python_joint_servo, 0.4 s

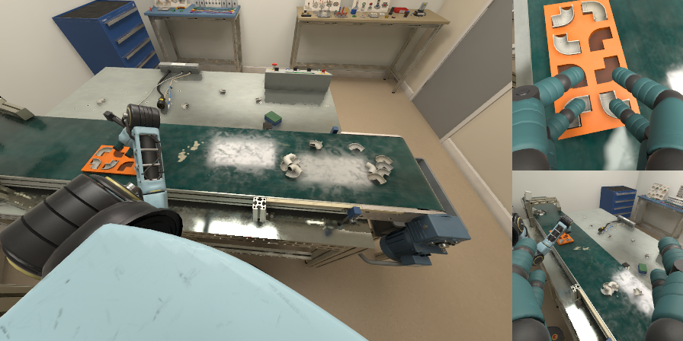R joints 53 54 8 109 -49 86 -112, 367 -214 532, 17 97 -16, 98 -16 9, 112, tips 19 -66 131, 19 66 131, -19 66 131, -19 -66 131. L joints 0 16 45 116 -27 -101 139, 259 648 101, -16 69 -71, 97 23 0, 26, tips 19 21 131, 19 -21 131, -19 -21 131, -19 20 131. Torso joints 770. Base. Head 30 55. Camera 115 36 559, 50 29 -82, 50 -87 0
right.servo_j([0.933, 0.939, 0.148, 1.899, -0.853, 1.495, -1.947])
right.gripper.move(0.112)
right.move_thumb(0.019, -0.066, 0.131)
right.move_index(0.019, 0.066, 0.131)
right.move_middle(-0.019, 0.066, 0.131)
right.move_ring(-0.019, -0.066, 0.131)
left.servo_j([-0.001, 0.283, 0.783, 2.016, -0.464, -1.756, 2.419])
left.gripper.move(0.026)
left.move_thumb(0.019, 0.021, 0.131)
left.move_index(0.019, -0.021, 0.131)
left.move_middle(-0.019, -0.021, 0.131)
left.move_ring(-0.019, 0.020, 0.131)
torso.move(0.770)
base.move(0.000, 0.000, 0.000)
head.move(0.523, 0.960)

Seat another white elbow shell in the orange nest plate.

right.servo_j([0.932, 0.939, 0.150, 1.899, -0.852, 1.495, -1.947])
left.servo_j([0.158, 0.135, 0.464, 2.021, -0.664, -1.786, 2.421])
left.move_ring(-0.019, 0.021, 0.130)
head.move(0.525, 0.959)
